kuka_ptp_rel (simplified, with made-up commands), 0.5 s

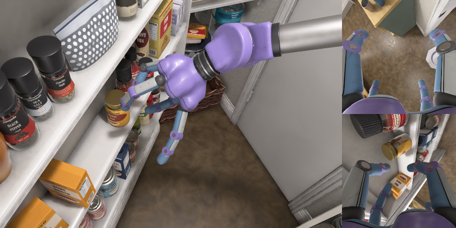R joints -23 112 104 -37 28 5, 631 -421 1075, 58 45 -68, -77 59 -26, 163, tips 0 -45 179, 43 0 179, 0 138 162, -43 0 179. L joints 42 117 141 -99 106 -61, 352 372 1310, 41 15 -90, 33 -94 -1, 195, tips 0 110 179, 110 0 179, 0 -110 179, -110 0 179. Camera 396 -112 1590, 25 -53 -81, -85 -52 7

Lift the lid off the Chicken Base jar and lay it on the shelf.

R: PTP_REL {A1 -5.48, A2 -3.06, A3 8.07, A4 10.16, A5 -30.53, A6 -9.00}
L: PTP_REL {A1 -0.12, A2 0.09, A3 -0.04, A4 0.07, A5 -0.15, A6 0.03}
